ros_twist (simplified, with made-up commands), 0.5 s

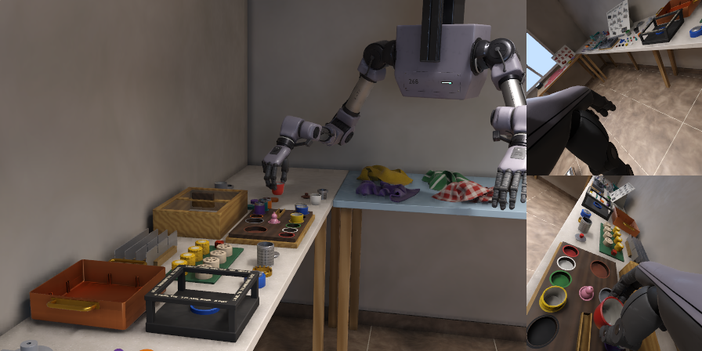R 447 -398 145, 0 -1 -100, 100 -3 0, 37, tips 14 19 124, 23 72 125, 5 71 125, -12 43 55, -28 41 51. L 592 423 245, 0 0 -100, -100 0 0, 96, tips 15 12 123, 26 -105 124, 5 -106 125, -16 -106 122, -40 -102 103. Base. Camera 2218 862 628, -78 -59 -20, -60 80 0

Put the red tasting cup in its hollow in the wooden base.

right_twist: {linear: {x: 0.169, y: 0.154, z: -0.041}, angular: {x: 0.00, y: 0.00, z: 0.10}}
right_gripper: {position: 0.022}
right_thumb: {thumb_x: 0.000, thumb_y: 0.000, thumb_z: 0.000}
right_index: {index_x: 0.000, index_y: 0.000, index_z: 0.000}
right_middle: {middle_x: 0.000, middle_y: 0.000, middle_z: 0.000}
right_ring: {ring_x: 0.000, ring_y: 0.000, ring_z: 0.000}
right_little: {little_x: 0.000, little_y: 0.000, little_z: 0.000}
left_twist: {linear: {x: 0.000, y: 0.000, z: 0.000}, angular: {x: 0.00, y: 0.00, z: 0.00}}
left_gripper: {position: 0.096}
left_thumb: {thumb_x: 0.000, thumb_y: 0.000, thumb_z: 0.000}
left_index: {index_x: 0.000, index_y: 0.000, index_z: 0.000}
left_middle: {middle_x: 0.000, middle_y: 0.000, middle_z: 0.000}
left_ring: {ring_x: 0.000, ring_y: 0.000, ring_z: 0.000}
left_little: {little_x: 0.000, little_y: 0.000, little_z: 0.000}
cmd_vel: {linear: {x: 0.000, y: 0.000}, angular: {z: 0.000}}
